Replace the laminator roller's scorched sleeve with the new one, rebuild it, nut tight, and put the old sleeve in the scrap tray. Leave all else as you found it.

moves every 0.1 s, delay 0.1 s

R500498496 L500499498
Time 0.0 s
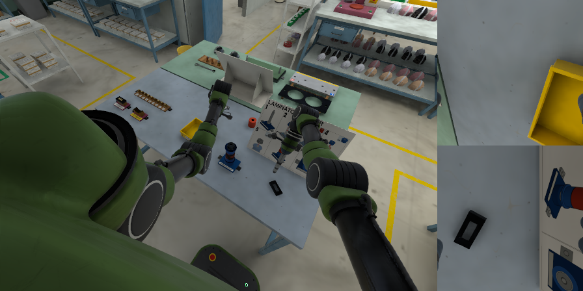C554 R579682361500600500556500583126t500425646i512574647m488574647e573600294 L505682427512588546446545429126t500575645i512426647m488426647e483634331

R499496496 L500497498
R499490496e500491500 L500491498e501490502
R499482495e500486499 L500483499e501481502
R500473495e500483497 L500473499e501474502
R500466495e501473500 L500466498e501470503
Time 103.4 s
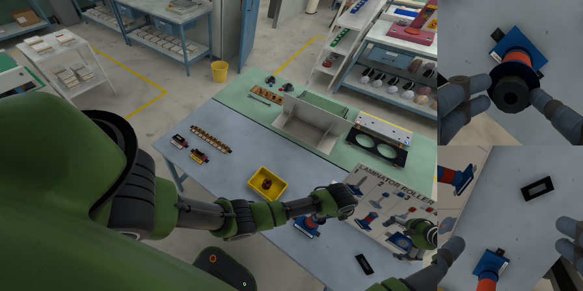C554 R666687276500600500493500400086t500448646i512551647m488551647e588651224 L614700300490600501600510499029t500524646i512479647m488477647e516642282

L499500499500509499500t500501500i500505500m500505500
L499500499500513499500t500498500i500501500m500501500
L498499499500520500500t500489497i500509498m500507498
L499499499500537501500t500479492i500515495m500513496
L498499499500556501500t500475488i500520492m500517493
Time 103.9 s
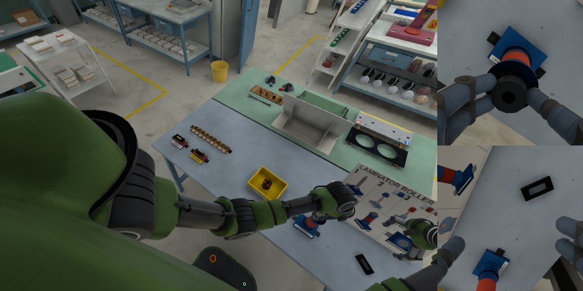C554 R666687276500600500493500400086t500448646i512551647m488551647e588651224 L614700299491600503597510477026t500522646i512479647m488479647e517641283

L498499499500570500500t500478490i500519493m500515494
L498499499499576500500m500516494
L497498500499579500500i500519493
L498498500499579500500t500477491i500520493m500517494
L498498500500580500500
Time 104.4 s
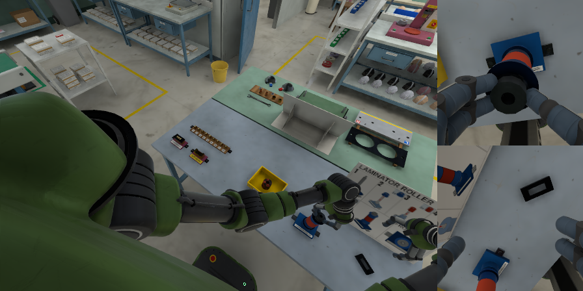C554 R666687276500600500493500400086t500448646i512551647m488551647e588651224 L614700300498599512521512403024t500521645i512480647m488480646e526633288

L498498500501580500500
L498498500502580500500
L498498501502580500500
L498498501502579500500
L498498501502579500500
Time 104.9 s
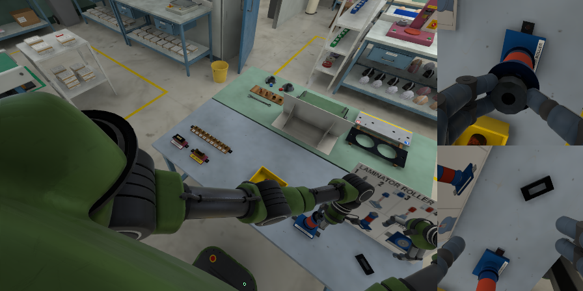C554 R666687276500600500493500400086t500448646i512551647m488551647e588651224 L614700300512599508423514438024t500522645i512480647m488480646e538620288

L499498501501580500500
L499498502501580501500
L500498501502580501500
L500498501502580501500
L501498501503580501500
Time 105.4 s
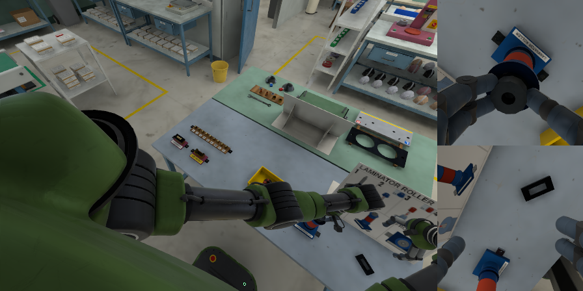C554 R666687276500600500493500400086t500448646i512551647m488551647e588651223 L613700300513599495406514530024t500522645i512480647m488480646e540619284

L501498500503580502500t500478491m500515494
L501498500504580501500
L501498499504580501500
L500498499504580499500
L500498499503580499500
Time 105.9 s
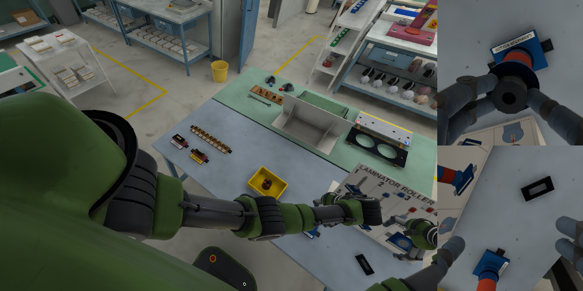C554 R666687275500600500493500400086t500448646i512551647m488551647e588651223 L613700300501599489484511598024t500522645i512481647m488481646e530631279

L500498499502580498500
L500498499501580498500
L500498499501580498500
L500498499501576498500
L500498499501555497500
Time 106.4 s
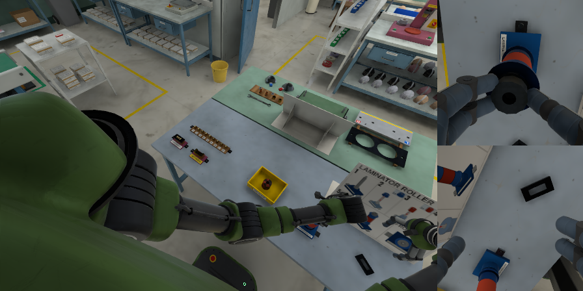C554 R666687275500600500493500400086t500448646i512551647m488551647e587651223 L613701299490599494580511559024t500522645i512481647m488481646e518640279

L500498499501531497500
hold
hold
L499498500
hold
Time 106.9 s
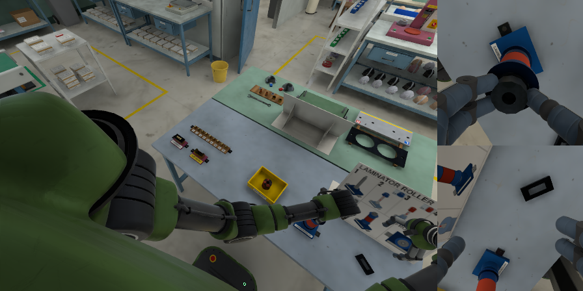C554 R666687276500600500493500400086t500448646i512551647m488551647e588651223 L614701300491600497593509535024t500522645i512480647m488481646e517642280

hold
L499497500500498500500t500488497i500510497m500508498
L499497500500491500500t500501500i500501500m500501500
L498497500500472500500t500501500i500499500m500499500
L498498500500451500500t500503500i500498500m500498500
L498499500500435499500t500503499i500496499m500497499
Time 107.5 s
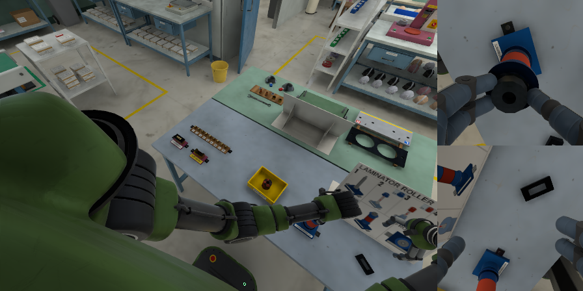C554 R666687276500600500493500400086t500448646i512551647m488551647e588651224 L614700300492600495582510557029t500525645i512479647m488479646e518641280

L498500501500428499500t500503500i500496500m500496500
L498499501501425499500i500497500m500497500
L498498501501425500500t500501500
L498498501500424500500i500497500m500498500
L498498501499424500500
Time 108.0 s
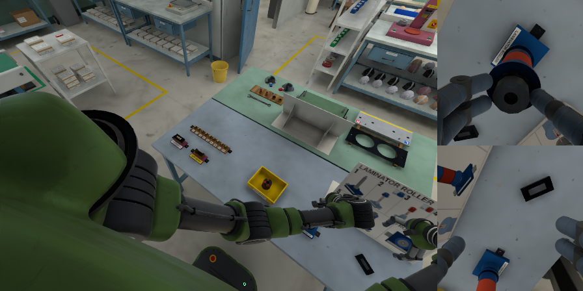C554 R666687276500600500493500400086t500448646i512551647m488551647e588651224 L613700300501599489495511599036t500528645i512475647m488475646e528633279

L497498500499424499500
L497498501499424499500m500499500
L496498500499425499500t500500501
L496498500499425499500
L496498499499425499500
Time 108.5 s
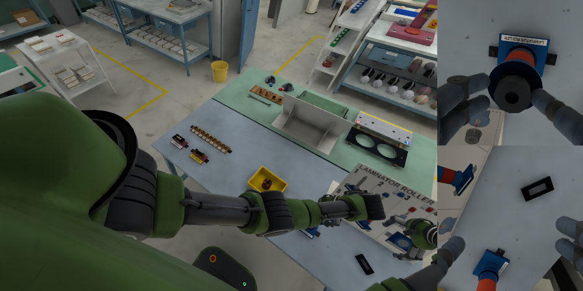C554 R666687276500600500493500400086t500448646i512551647m488551647e587651224 L613700300513599495412514545038t500528646i512473647m488474646e538621282

L497498499499424500500
L497498499499424500500
L497498499499424501500
L497498499498424501500t500499499
L497499499498425501500
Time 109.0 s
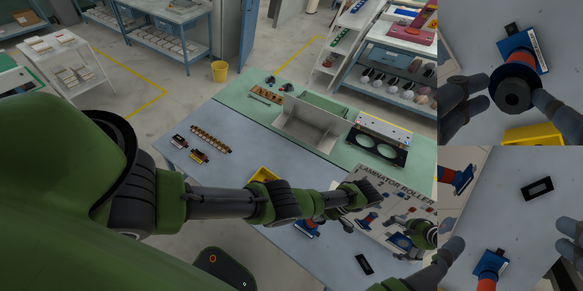C554 R666687276500600500493500400086t500448646i512551647m488551647e587651224 L614700300512599509418515445038t500528646i512473647m488474646e540618287

L498499499497425501500
L498499499497424501500
L498499499496424500500
L498499499496424499500
L498499499497425499500
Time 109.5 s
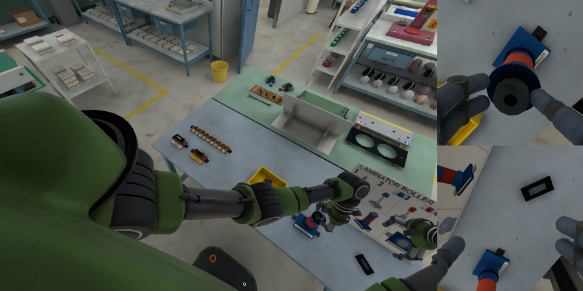C554 R666687276500600500493500400086t500448646i512551647m488551647e588651223 L614700300499599512507512401037t500528645i512473647m488473646e530629289

L498498499498425499500
L498498499499425499500
L499499499500424498500
L499499499500424498500
L500500499500428498500
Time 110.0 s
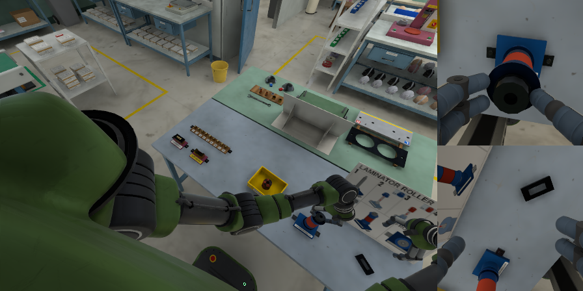C554 R666687276500600500493500400086t500448646i512551647m488551647e588651223 L613700300490599505589511457037t500528645i512473647m488473646e519640284

L500499499500448498500
L500499499500471498500t500501501
hold
hold
hold
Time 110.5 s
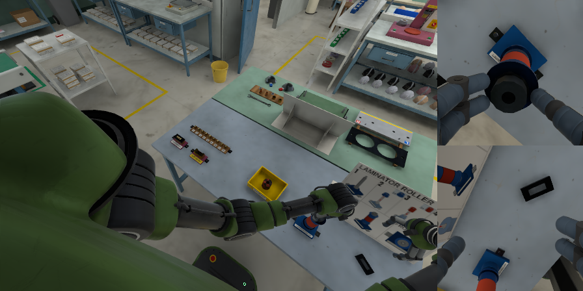C554 R666687276500600500493500400086t500448646i512551647m488551647e588651224 L614700300491600500600509500038t500529646i512473647m488473646e516642282

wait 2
L499499499500501500500t500494500i500506500m500508501
L499499499500503500500m500510501
L499499499500506500500t500494500i500506500m500505500
L499499500500508500500t500494500i500506500
L499499500500513500500t500495498i500504499m500506498
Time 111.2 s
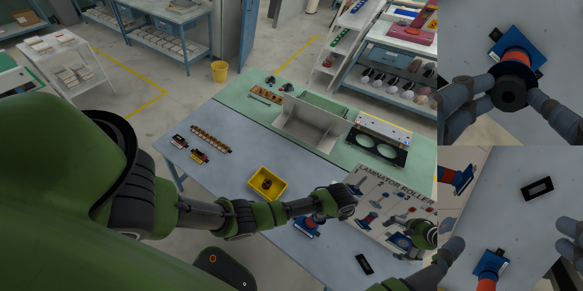C554 R666687276500600500493500400086t500448646i512551647m488551647e588651224 L614700299490600501599510496028t500523646i512477647m488478647e517642282

L498499500500520500500t500487495i500510496m500513496
L498500499500538500500t500485493i500513495m500515495
L498499499500556500500t500486495i500511496m500513496
L498499499500570500500t500485494i500511496m500514495
L498499499500576500500t500481493i500514496m500516495
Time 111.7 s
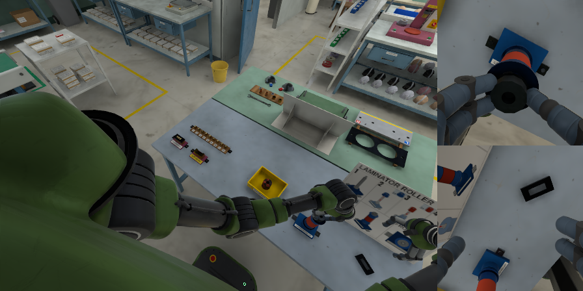C554 R666687276500600500493500400086t500448646i512551647m488551647e588651224 L613701299491599507582511444025t500522645i512479646m488480647e519639285

L498499499499579500500t500478491i500516494m500518493
L498499500499579500500t500477491i500517494m500520493
L498498500500580500500
L498498500501580500500
L498498500502580500500m500519493
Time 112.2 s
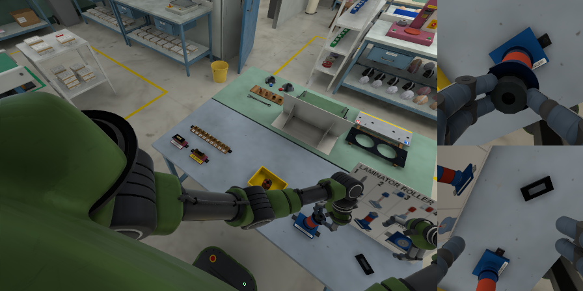C554 R666687276500600500493500400086t500448646i512551647m488551647e588651224 L614701300501599512499512401024t500522645i512480646m488481647e532628289

L498498500502579500500
L498498501502579500500
L498498501502580500500
L499498501502580501500
L499498501501580501500
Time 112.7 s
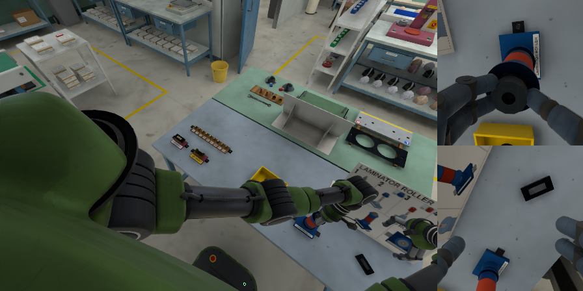C554 R666687276500600500493500400086t500448646i512551647m488551647e588651224 L613701300513599506412515456024t500522645i512480646m488481647e541617287

L500498501501580501500
L500498501501580501500
L500498501502580502500
L501498500504580502500t500478491i500515494m500518493
L501498500504580501500
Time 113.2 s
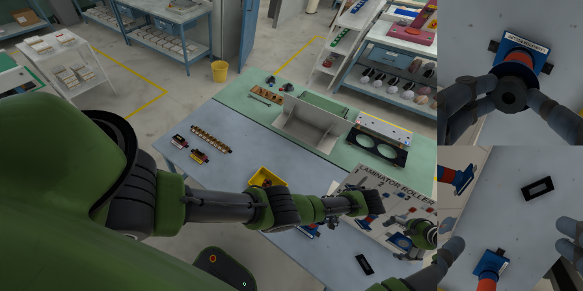C554 R666687276500600500493500400086t500448646i512551647m488551647e588651223 L613701300510599491420513559024t500522645i512480646m488481647e538622281

L501498499504580500500
L500498499503580500500
L500498499503580499500
L500498499502580499500
L500498499501580498500
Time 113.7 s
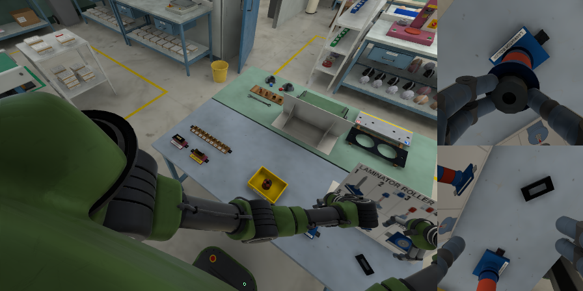C554 R666687275500600500493500400086t500448646i512551647m488551647e588651223 L613701299497599489516511598024t500522645i512480646m488481646e525636278

L500498498501580498500
L500498498501576498500
L500498499501555498500
L500498499501531498500
L499498499500513498500
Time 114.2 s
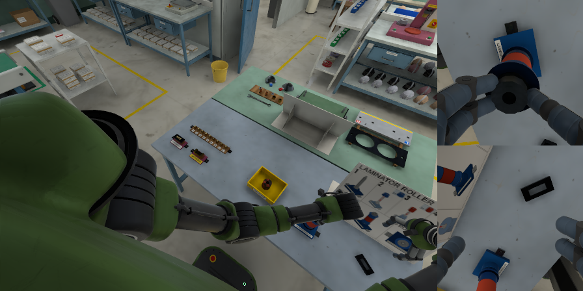C554 R666687276500600500493500400086t500448646i512551647m488551647e588651223 L613701300490599497592510539024t500522645i512480646m488481646e517641280

Lt500482494i500512496m500514495
L499498500t500483495i500511497m500513496
Lt500481493i500513496m500515495
Lt500483494i500511496m500514495
L499498500500498499500t500492497i500506498m500507498
L499497500500495500500t500501500i500501500m500501500
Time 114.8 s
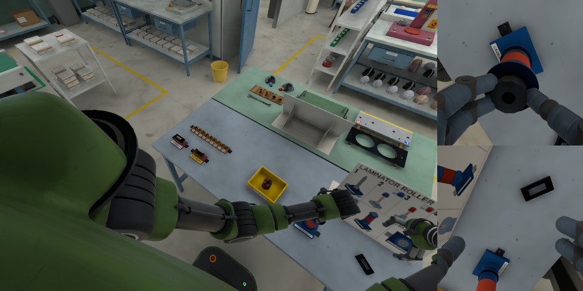C554 R666687276500600500493500400086t500448646i512551647m488551647e588651223 L614701300491600497593510535025t500522645i512480646m488481647e517642280

L498497500500482500500t500502500i500499500m500499500
L498498500500460500500t500503500i500497500m500498500
L498499500500440500500t500503500i500496500m500497500
L498500500501429500500t500503500i500496500m500496500
L498499501501424499500t500503500
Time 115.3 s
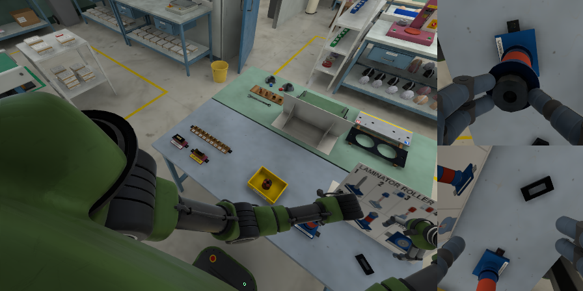C554 R666687276500600500493500400086t500448646i512551647m488551647e588651224 L613701300492599492568511572033t500527645i512476647m488477647e520639279

L499498501502422499500t500501500
L498498501501422499500i500499500m500498500
L498498501500422500500i500499500m500498499
L497498501499422500500
L497498501499422499500i500499500
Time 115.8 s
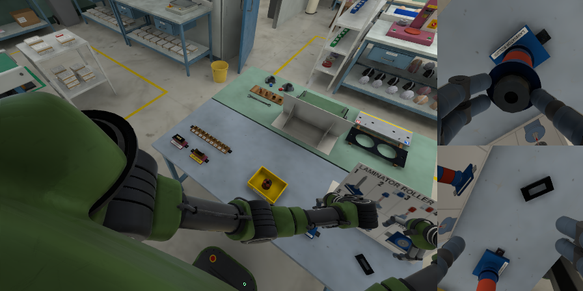C554 R666687276500600500493500400086t500448646i512551647m488551647e588651224 L614701300505599490459512591037t500528645i512474647m488473647e533628279

L496498500499422499500
L496498500499422499500
L496498499499422499500
L496498499499422499500
L496498499499422500500
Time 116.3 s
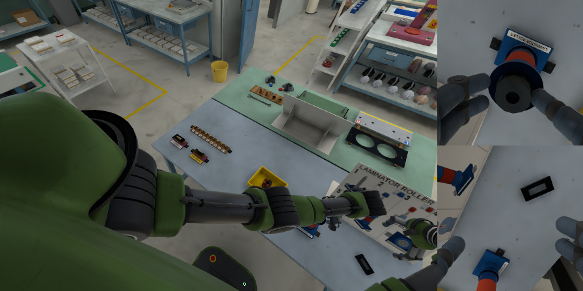C554 R666687276500600500493500400086t500448646i512551647m488551647e588651223 L614700300514599499403514517038t500528645i512473647m488473646e541617284

L497499498499422500500
L497499499499422501500
L498499499498422501500
L498499499497422501500
L498499499496421501500
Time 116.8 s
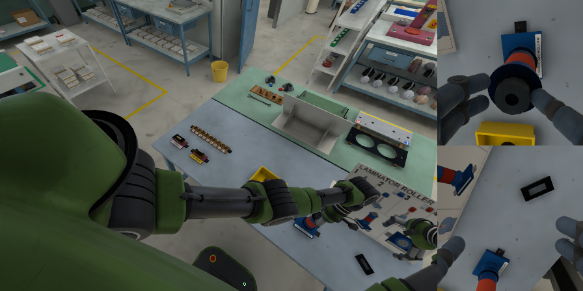C554 R666687276500600500493500400086t500448646i512551647m488551647e587651224 L614700300507599512448514416038t500528645i512473647m488473646e537621288

L497499498496434500500
L497499499497458500500
hold
L498499499
hold
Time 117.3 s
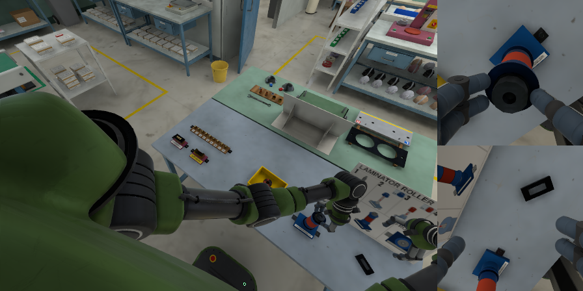C554 R666687276500600500493500400086t500448646i512551647m488551647e588651223 L614700299499599511503511401038t500528645i512473647m488473646e531629289

hold
L498500499500501499500t500496500i500505500m500504500
L497500499500504499500t500490500m500510500
L497500500500506499500t500495500i500505500
L498499500500509500500t500495500i500505500m500505500
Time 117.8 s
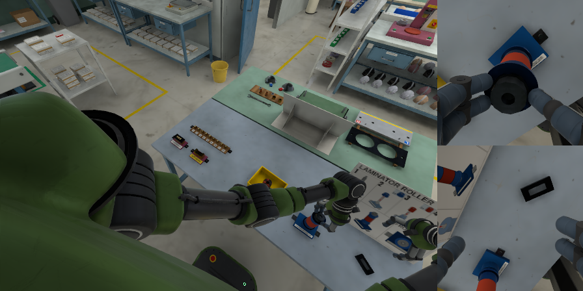C554 R666687276500600500493500400086t500448646i512551647m488551647e588651223 L613701299500599511500511401028t500523646i512477647m488478647e530629289

L498499500500513500500t500501500i500506500m500499500
L498500500501519500500t500494499i500504499m500504499
L497500500502536499500t500485494i500509496m500512496
L497500500502552499500t500481493i500510496m500515495
L497500500502565499500t500481493i500511496m500515495
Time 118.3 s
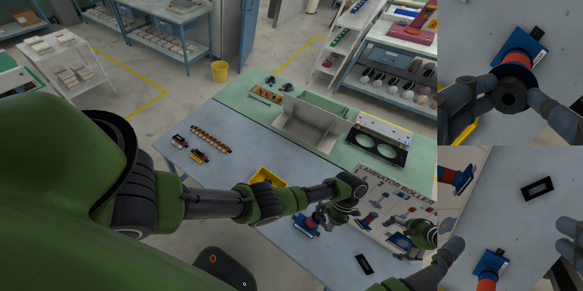C554 R666687276500600500493500400086t500448646i512551647m488551647e588651224 L613701299505599511465512407025t500522645i512480646m488479647e534625289

L497499501502571499500t500480492i500513495m500517494
L497499502502573499500t500478491i500515495m500519493
L498499502502574500500
L498499502501574500500
L499499502501570501500
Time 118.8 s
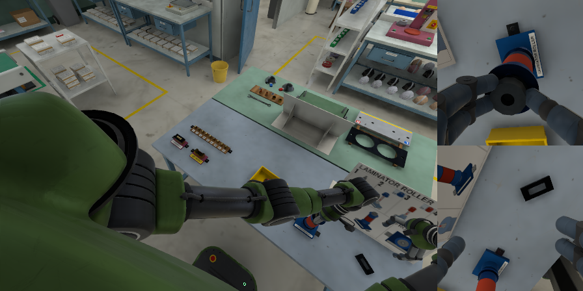C554 R666687276500600500493500400086t500448646i512551647m488551647e588651224 L613701300514599504406514468024t500521644i512481646m488479647e541617287

L499499502501552500500
hold
hold
hold
hold
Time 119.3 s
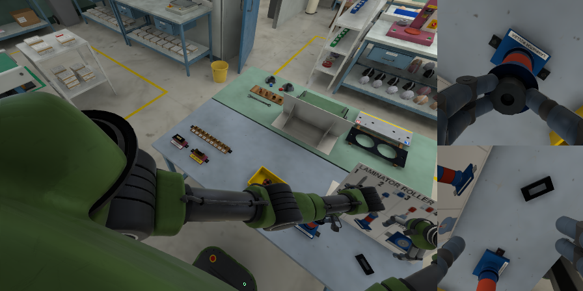C554 R666687276500600500493500400086t500448646i512551647m488551647e588651224 L613701300513599496403513522024t500521644i512481646m488479647e540618284

hold
L500499500501513499500
L500499500501525500500
L500499501501535500500
L501499501501540500500
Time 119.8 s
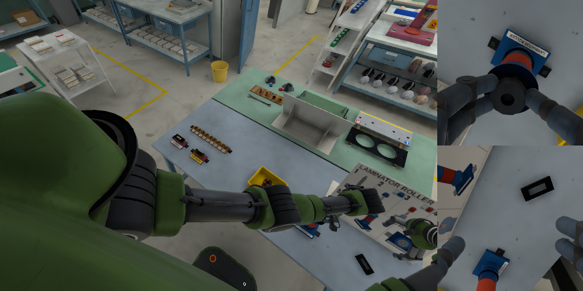C554 R666687276500600500493500400086t500448646i512551647m488551647e588651224 L613701300511599494410513542024t500521644i512481646m488479647e540619283

L501499500501543500500
L501499500502545500500
L501499500502546500500
L501499500502547500500
L501499499502548500500
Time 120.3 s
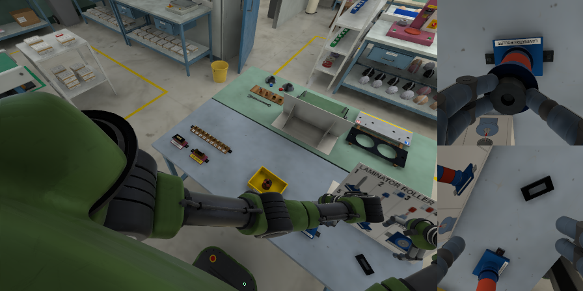C554 R666687276500600500493500400086t500448646i512551647m488551647e588651223 L613701300505599490450511586024t500521645i512481646m488479647e534626280

L501499499502548499500
L501499499502548499500
L501499498501546499500
L500499498501534499500
hold
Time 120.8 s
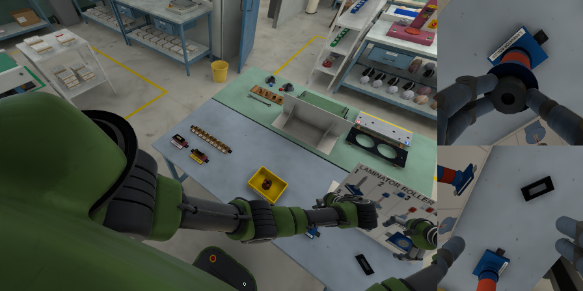C554 R666687276500600500493500400086t500448646i512551647m488551647e587651223 L613701300499600490508510599024t500521645i512479647m488481646e527634278

L497499498t500479492i500517494m500516494
L497499498500504499500
hold
hold
hold
